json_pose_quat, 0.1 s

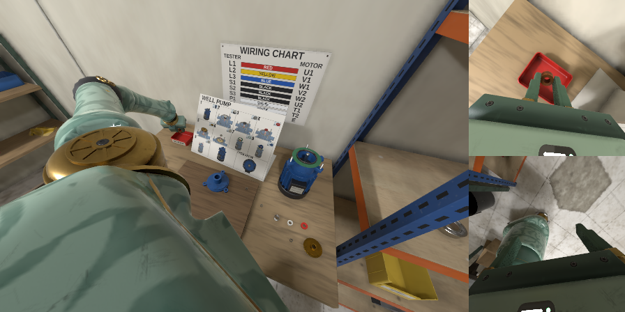R 258 -288 -13, 0 -1 -100, -12 -99 1, 110. L 261 816 77, 28 42 -87, 83 -55 0, 24. Base. Head 55 46. Camera 104 66 599, 40 57 -72, 82 -57 0
{"right": {"position": [0.258, -0.288, -0.013], "rotation": [0.004, 0.998, -0.059, -0.001], "gripper": 0.110}, "left": {"position": [0.261, 0.816, 0.077], "rotation": [0.122, -0.851, -0.456, -0.228], "gripper": 0.024}, "base": [0.000, 0.000, 0.000], "head": [0.961, 0.803]}

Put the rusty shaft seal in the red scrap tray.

{"left": {"position": [0.263, 0.817, 0.050], "rotation": [0.123, -0.851, -0.456, -0.228], "gripper": 0.000}}
